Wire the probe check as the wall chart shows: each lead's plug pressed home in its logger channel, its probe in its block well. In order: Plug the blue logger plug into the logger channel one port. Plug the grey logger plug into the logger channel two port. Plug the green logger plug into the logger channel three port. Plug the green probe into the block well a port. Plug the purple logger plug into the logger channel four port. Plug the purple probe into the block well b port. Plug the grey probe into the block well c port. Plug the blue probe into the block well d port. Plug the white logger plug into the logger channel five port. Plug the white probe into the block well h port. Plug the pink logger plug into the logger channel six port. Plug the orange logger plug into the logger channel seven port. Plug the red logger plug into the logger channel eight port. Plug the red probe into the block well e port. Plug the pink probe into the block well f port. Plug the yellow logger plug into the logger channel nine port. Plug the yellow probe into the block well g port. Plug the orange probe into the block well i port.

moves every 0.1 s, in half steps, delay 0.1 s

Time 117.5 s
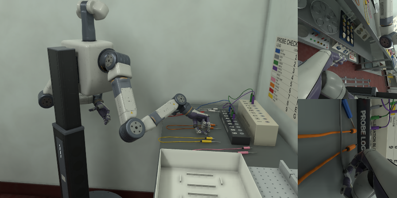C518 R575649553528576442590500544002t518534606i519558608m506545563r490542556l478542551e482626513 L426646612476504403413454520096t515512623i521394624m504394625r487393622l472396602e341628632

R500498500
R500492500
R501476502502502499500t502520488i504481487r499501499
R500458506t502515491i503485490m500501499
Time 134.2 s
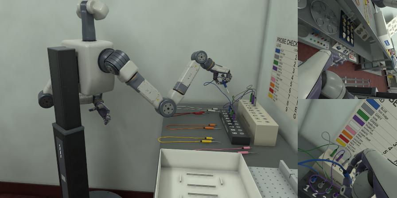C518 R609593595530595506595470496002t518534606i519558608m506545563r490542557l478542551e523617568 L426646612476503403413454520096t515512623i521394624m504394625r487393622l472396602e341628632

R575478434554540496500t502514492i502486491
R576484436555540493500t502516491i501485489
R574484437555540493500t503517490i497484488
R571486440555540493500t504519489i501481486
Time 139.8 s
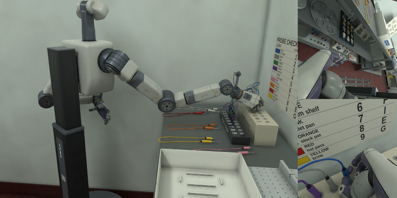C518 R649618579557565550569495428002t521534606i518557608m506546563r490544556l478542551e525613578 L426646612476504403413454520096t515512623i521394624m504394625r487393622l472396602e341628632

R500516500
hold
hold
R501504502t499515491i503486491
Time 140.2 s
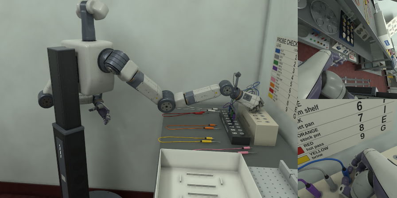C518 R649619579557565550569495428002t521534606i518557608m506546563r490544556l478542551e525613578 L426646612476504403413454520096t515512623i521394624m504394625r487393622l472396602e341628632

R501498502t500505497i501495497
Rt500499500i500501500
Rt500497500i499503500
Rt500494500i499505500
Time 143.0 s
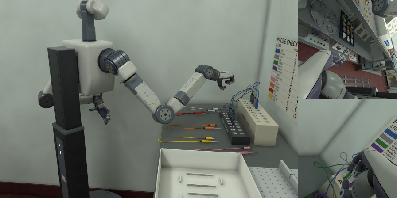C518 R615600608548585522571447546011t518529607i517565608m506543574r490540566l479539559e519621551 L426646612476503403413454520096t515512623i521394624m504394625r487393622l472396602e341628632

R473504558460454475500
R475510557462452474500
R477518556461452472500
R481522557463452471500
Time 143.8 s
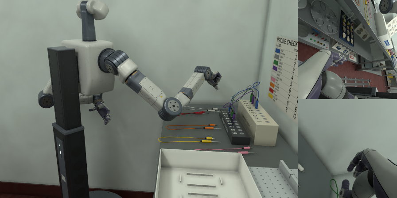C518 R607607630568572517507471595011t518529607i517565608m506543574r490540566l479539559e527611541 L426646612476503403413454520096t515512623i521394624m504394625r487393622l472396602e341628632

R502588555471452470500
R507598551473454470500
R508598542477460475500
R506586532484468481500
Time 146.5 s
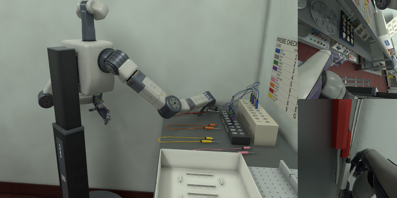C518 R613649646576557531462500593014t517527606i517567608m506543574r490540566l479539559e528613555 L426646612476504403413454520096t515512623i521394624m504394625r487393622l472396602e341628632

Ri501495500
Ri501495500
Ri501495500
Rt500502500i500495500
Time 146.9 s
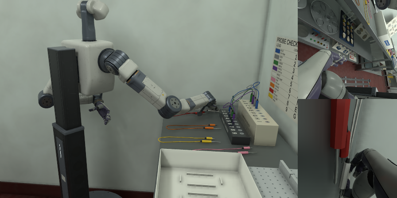C518 R613649646576557531462500593006t517532606i518561608m506543574r490540566l479539559e528613555 L426646612476504403413454520096t515512623i521394624m504394625r487393622l472396602e341628632

Rt500503500i500495500
Rt500502498i500497498
Rt502510495i502490494m500500498r500500498l500500498
R502502499t503517490i504484489m500500497r500500497
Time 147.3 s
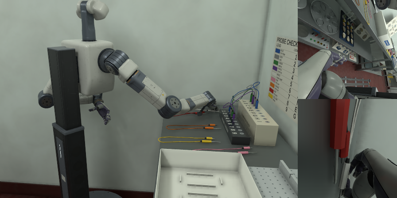C518 R613649646576557531462500593003t517533606i518558608m506543574r490540566l479539559e528613555 L426646612476504403413454520096t515512623i521394624m504394625r487393622l472396602e341628632

Rt502514493i502488493m500500497l501500497
Rt502515492i503487492m500500497r500500497
Rt502516490i501486491m500500497r500500497l501501498
Rt503517489i499485489m500500497l500500498
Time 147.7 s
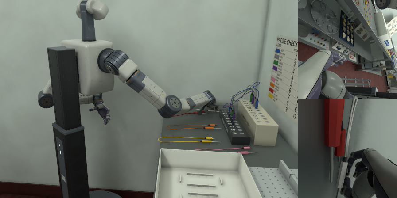C518 R613648646576557531462500593001t517534606i521557607m507544570r490540562l479540556e528612555 L426646612476504403413454520096t515512623i521394624m504394625r487393622l472396602e341627632

Rm500500497r500500497l500500498
Rm500500497l500500498
R500498500t503518488m500500497r500501497l500501498
R500494500
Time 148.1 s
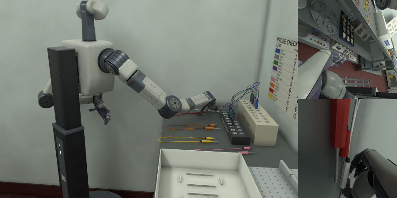C518 R613649646576557531462500593002t517534606i519557607m507544566r490540559l479540553e528613555 L426646612476504403413454520096t515512623i521394624m504394625r487393622l472396602e341628632

R500480500501502502500t503516489i503485491m500501497l500501498
R497462499t502512492i502489494r500501498
R494438491504504505500t501507495i501493497m500501498l500501498
R495418481506508509500i501494497m500501499
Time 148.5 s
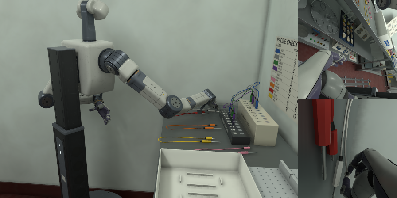C518 R613644645576558531463499593002t518534607i518557607m507545563r490541556l478541551e528612553 L426646612476503403413454520096t515512623i521394624m504394625r487393622l472396602e341628632

R497400465508516516500r499502499
R498392451513522523500
R500390440516528530500e506476450
R500396434519532533500
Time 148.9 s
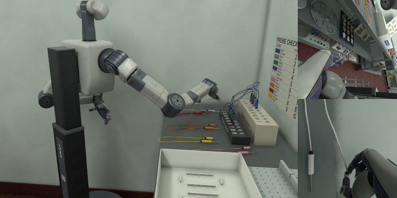C518 R612626638572564526474489596003t518534606i518558607m507545562r490543555l478542550e531607545 L426646612476503403413454520096t515512623i521394624m504394625r487393622l472396602e341628632

R501410431520536535500t501508495i502492496l500500501
R504422428523540536500t500507495i501493496
R503440426525544537500
R503456426525546537500
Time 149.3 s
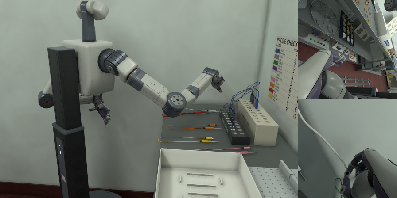C518 R612609624561577520502473596003t518534606i518558607m507545562r490543555l478542551e531603536 L426646612476504403413454520096t515512623i521394624m504394625r487393622l472396602e341628632

R503468426526550535500
R502478428526550535500t501508495i502492496
R503486430528552532500t500507496i501493497
R502492433528552532500t501509494i502491495
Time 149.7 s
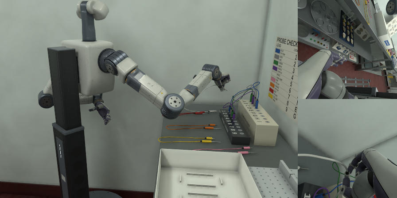C518 R612604610547586517539462584003t518534606i519558607m507545562r490543556l478542551e528602529 L426646612476504403413454520096t515512623i521394624m504394625r487393622l472396602e341628632

R502498435529554530500t501508495i501492496e474528493
R503500437530554527500t501510494i502490495
R502506439530554527500t501512492i502489493
R502508439529554525500t502514491i503487492
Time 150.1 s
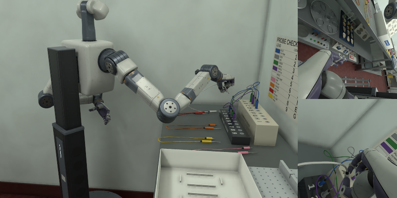C518 R612603598537591520572459556003t518534606i519558607m507545562r490543556l478542551e523607526 L426646612476504403413454520096t515512623i521394624m504394625r487393622l472396602e341628632

R500510440531554524500t502516490i503485491
R501512442530556523500t502518488i504483489
R499514442531556520500
R500516444531556518500t502520487i504481489
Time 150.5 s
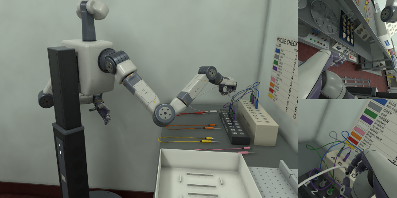C518 R612605586530592527592465518003t518534606i518557607m507545562r490543556l478542551e518613528 L426646612476504403413454520096t515512623i521394624m504394625r487393622l472396602e341628632

R500518444531556518500
R500518446531556518500
R499520449532556515500
R498522451530558512500
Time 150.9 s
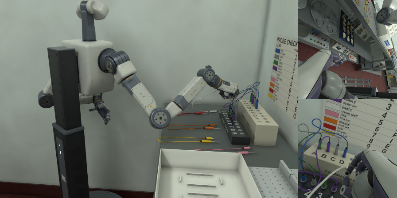C518 R612608576531589535594476477002t518534607i518557608m507545562r490543556l478542551e514620533 L426646612476504403413454520096t515512623i521394624m504394625r487393622l472396602e341628632

R498524451530558512500
R497526454528556511500
R500534461523548510500
R502548471518538508500
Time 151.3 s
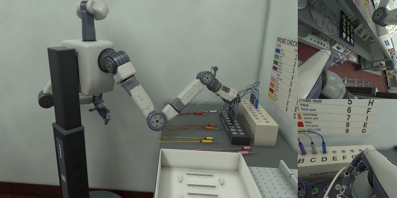C518 R612613566538584539580491440002t518534607i518557608m507545562r490543556l478542551e511625541 L426646612476504403413454520096t515512623i521394624m504394625r487393622l472396602e341628632

R504558483513524506500
R506562493508514503500t501517488i503485490
R504554500t501513492i502489494m500500499l500500499
R503542503t501510493i502491495
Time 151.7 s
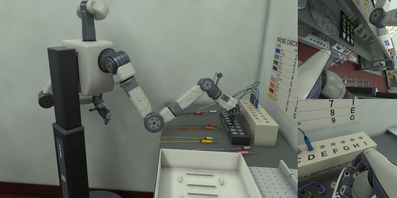C518 R613624563541582540570500428002t518534607i519557608m507545562r490543556l478542551e507629546 L426646612476504403413454520096t515512623i521394624m504394625r487393622l472396602e341628632

R503524503t501510494
Rm500500501l501500500
hold
hold
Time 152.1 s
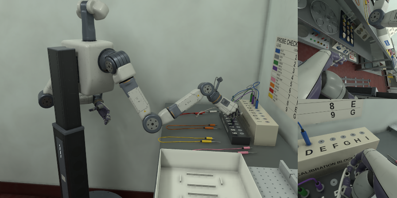C518 R613628564541582540569500428002t517534606i520557608m507545562r490543555l478542550e505630547 L426646612476504403413454520096t515512623i521394624m504394625r487393622l472396602e341628632

hold
hold
hold
hold
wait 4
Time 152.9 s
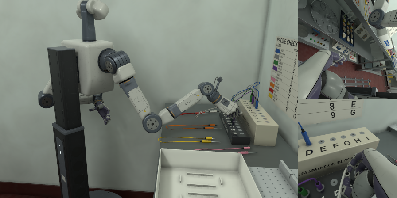C518 R613628564541582540570500428002t517534606i520557608m507545562r490543555l478542550e505630547 L426646612476504403413454520096t515512623i521394624m504394625r487393622l472396602e341628632

hold
hold
hold
R505502507
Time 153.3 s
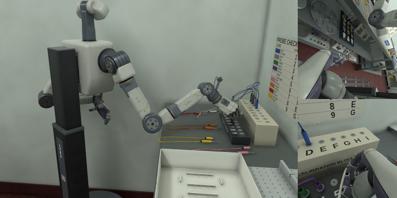C518 R613628564541582540570500428002t517534606i520557608m507545562r490543555l478542550e505630547 L426646612476504403413454520096t515512623i521394624m504394625r487393622l472396602e341628632

R510506515
R521510526497500499500e513494510
R526512533495500498500e516492513
R524510529
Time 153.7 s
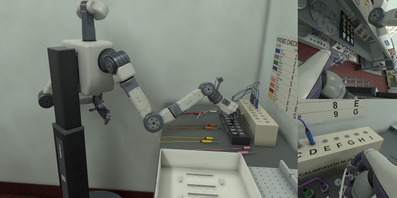C518 R616629567542582539570499428002t517534606i520557608m507545562r490543555l478542550e506630548 L426646612476504403413454520096t515512623i521394624m504394625r487393622l472396602e341628632

R518510523497500499500
R509510512
R504510505
R500512500
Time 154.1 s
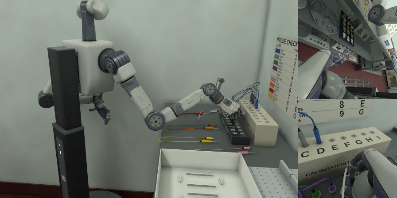C518 R619631571542583537570497428002t517534606i520557608m507545562r490543555l478542550e508629551 L426646612476503403413454520096t515512623i521394624m504394625r487393622l472396602e341627632

R500514500
R500512500
R500512500
R500512500
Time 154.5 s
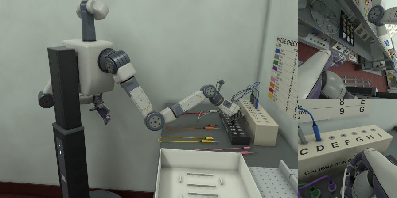C518 R619633571542583537570497428002t517534606i520557608m507545562r490543555l478542550e508629551 L426646612476504403413454520096t515512623i521394624m504394625r487393622l472396602e341627632

R500514500t503510494
Rt503512493i501489493l500500501
Rt503514492i502487492
Rt502516491i502485491
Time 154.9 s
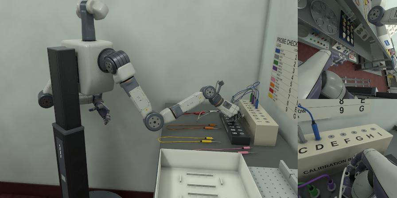C518 R619634571543582537570496428002t518534606i519557608m507545562r490543555l478542551e507629551 L426646612476504403413454520096t515512623i521394624m504394625r487393622l472396602e341627632

Rt502518489i504484490
Rt502520488i504482489
R501510502t501520488i504481487
R501514502
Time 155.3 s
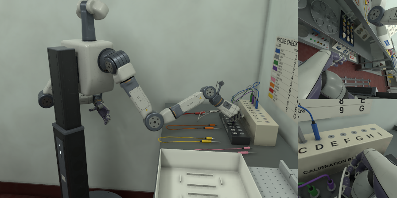C518 R619634571543582537569496428002t519534606i518557608m507545562r490543555l478542551e507630551 L426646612476504403413454520096t515512623i521394624m504394625r487393622l472396602e341627632

R501520502
R501522502
R500526500
R501530502
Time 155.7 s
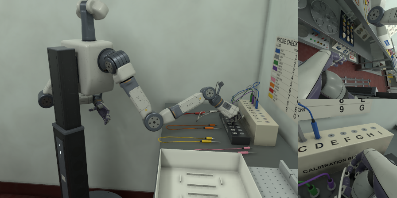C518 R619636571543582537570496428002t518534606i519557608m507545562r490543555l478542551e507630551 L426646612476504403413454520096t515512623i521394624m504394625r487393622l472396602e341627632

R501532502
hold
hold
R501520502
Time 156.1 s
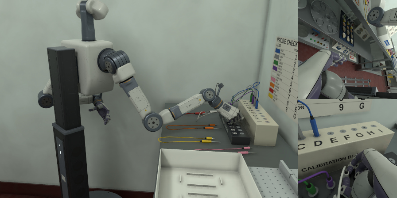C518 R619637571543582537569496428002t518534606i519557608m507545562r490543555l478542551e506630551 L426646612476504403413454520096t515512623i521394624m504394625r487393622l472396602e341627632

hold
R501518504t501515492i502485491
R501510504t501505497i501494497
R501500504t500499500i500501500
R501498504t500496501i499503500
Rt500494502i499505500
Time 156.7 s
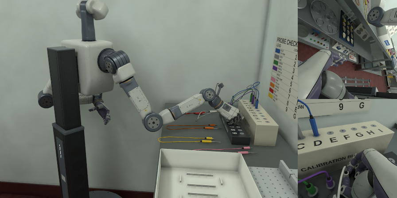C518 R619637571543583537569497428003t519534606i520557608m507545562r490543555l478542551e506630551 L426646612476504403413454520096t515512623i521394624m504394625r487393622l472396602e341627632

Rt499493501i498508500m500499505r500498504l501498503
Rt499497500m500498507l500499503
Rt499500499i499503500m500499508r500498507l500499504
Rm500500506r500500504
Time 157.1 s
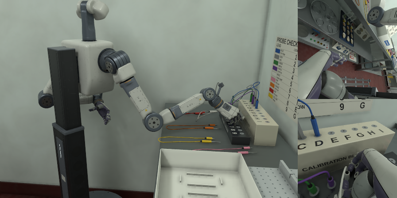C518 R619637571542583537570497428013t518527607i518565608m507544567r490542558l478541553e506630551 L426646612476504403413454520096t515512623i521394624m504394625r487393622l472396602e341627632

Rm500500505r500500502l502498504
R499496498r500500502
R496486495l501499503
R491472493498498501500r500500502
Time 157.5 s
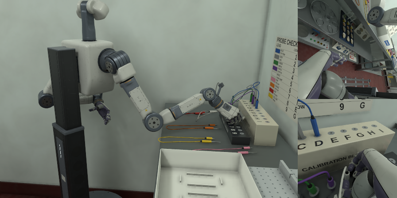C518 R619637571542583537570497428011t518528606i517566608m507544574r490541563l479539557e506630551 L426646612476504403413454520096t515512623i521394624m504394625r487393622l472396602e341627632

R484458491497496499500r500500502
R480444497492488497500l500500501
R480436508486480492500r500499501
R482432524477468490500
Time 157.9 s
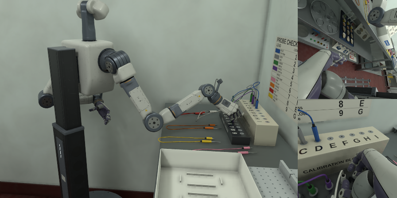C518 R616630570542583537572495430011t518529606i517566608m507544574r490541565l479539559e506630549 L426646612476503403413454520096t515512623i521394624m504394625r487393622l472396602e341627632

R484438541469460486500e513484456
R486444553466452485500
R488452558464450484500
R488458558464448484500
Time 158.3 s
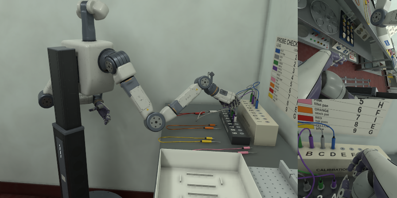C518 R613618576541586531585477452011t518529606i517566608m507544574r490540566l478539559e509627542 L426646612476504403413454520096t515512623i521394624m504394625r487393622l472396602e341628632

R488468558464448484500
R488474558464446484500
R488482558463446482500
R488486558463448482500
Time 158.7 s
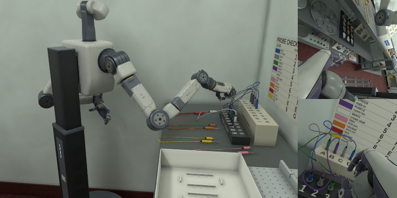C518 R611611587540588524591461491011t518529606i517566608m507544574r490540566l478539559e512622534 L426646612476504403413454520096t515512623i521394624m504394625r487393622l472396602e341628632

R487490559466448483500
R487492561466448483500
R488498558464448484500
R488502558463448482500
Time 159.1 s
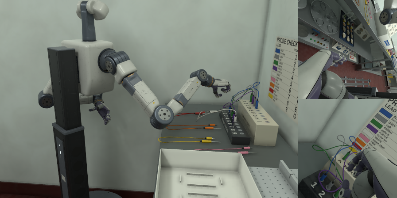C518 R608609598544588516583453532011t518529606i517566608m507544574r490540566l478539559e517615527 L426646612476503403413454520096t515512623i521394624m504394625r487393622l472396602e341628632

R488508558464448484500
R488514558466448483500
R488518558464446484500
R488526556464448484500
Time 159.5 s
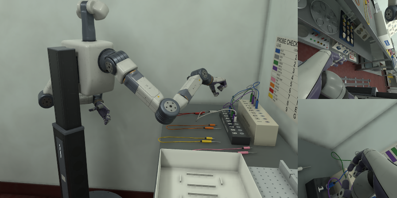C518 R606610609549586510560458568011t518529606i517566608m507544574r490540566l478539559e523606524 L426646612476503403413454520096t515512623i521394624m504394625r487393622l472396602e341628632

R488532556464448484500
R488544558464448484500
R488552558464448484500
R488560556466450483500
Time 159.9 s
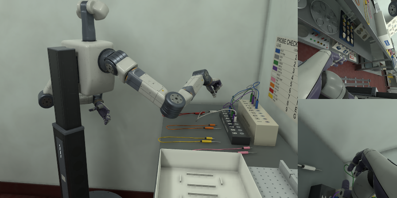C518 R604616620556583507528473592011t518529606i517566608m507544574r490540566l478539559e529599526 L426646612476504403413454520096t515512623i521394624m504394625r487393622l472396602e341628632

R488568552466452485500
R489570543471458488500
R493566533479468491500
R494554522487480494500
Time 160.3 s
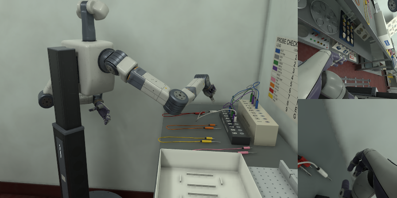C518 R602628630561579508496494600011t518529606i517566608m507544574r490540566l478539559e533598533 L426646612476503403413454520096t515512623i521394624m504394625r487393622l472396602e341628632

R497538510
R499522503497496499500
hold
hold
